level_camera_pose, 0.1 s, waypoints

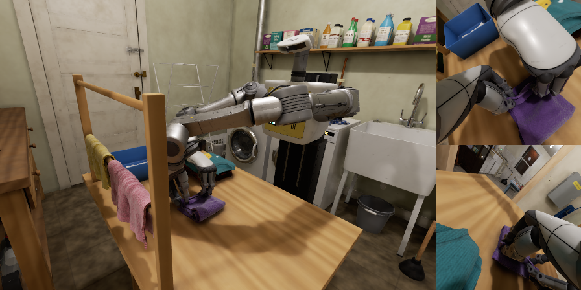R -23 417 654, 5 97 -22, 66 -20 -72, 2, tips 17 39 135, 25 58 137, 6 57 137, -11 53 132. L -94 416 594, 35 92 -18, 57 -36 -74, 2, tips 17 -43 134, 25 -60 135, 6 -62 135, -12 -56 131. Base. Camera 1252, 1 34 94, 100 -4 0
R494604414505597478566480428002t500500500i500500500m500500500r500500500 L477604399535592482557464426002t500500500i500500500m500500500r500500500 B500500500

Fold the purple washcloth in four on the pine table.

R494604414503598481566483427033t498485500i500519499m500518499r500522500 L476604399531594487559470425033t497518500i500484500m500486500r500481500
